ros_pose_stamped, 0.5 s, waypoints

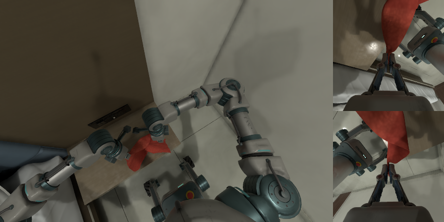R 436 -57 624, -19 1 -98, 87 -46 -18, 3. L 449 121 634, -19 -1 -98, -81 -57 16, 3. Base. Camera 335 -28 1285, 31 -18 -93, -51 -86 0
right_pose: {position: {x: 0.4361, y: -0.0567, z: 0.6239}, orientation: {x: -0.852, y: -0.514, z: 0.080, w: 0.055}}
right_gripper: {position: 0.0032}
left_pose: {position: {x: 0.4494, y: 0.1209, z: 0.6336}, orientation: {x: 0.882, y: -0.462, z: -0.082, w: 0.050}}
left_gripper: {position: 0.0031}
base: {forward: 0.0000, left: 0.0000, turn_left: 0.000}

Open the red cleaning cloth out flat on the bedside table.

right_pose: {position: {x: 0.3781, y: -0.0781, z: 0.6462}, orientation: {x: -0.761, y: -0.625, z: 0.128, w: 0.115}}
right_gripper: {position: 0.0000}
left_pose: {position: {x: 0.3746, y: 0.1538, z: 0.6504}, orientation: {x: 0.786, y: -0.594, z: -0.127, w: 0.113}}
left_gripper: {position: 0.0003}
base: {forward: -0.0001, left: 0.0000, turn_left: 0.000}
